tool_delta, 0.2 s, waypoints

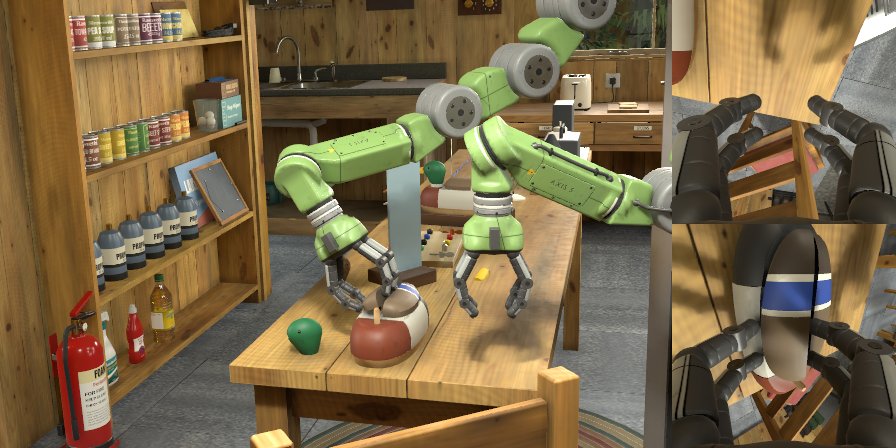R 46 488 1498, 49 85 -19, 81 -52 -28, 44, tips 19 -30 146, 18 30 146, -18 29 146, -18 -30 146. L 227 465 1349, -1 100 -2, 99 1 -10, 43, tips 18 30 147, 18 -29 147, -18 -29 146, -18 30 147. Base. Camera 1375, -1 23 97, 100 4 0

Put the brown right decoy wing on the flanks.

R500501500500500500502t500500500i500502500m500502500r500500500 L500500500500500500499i500500500m500500499r500500500 B500500500
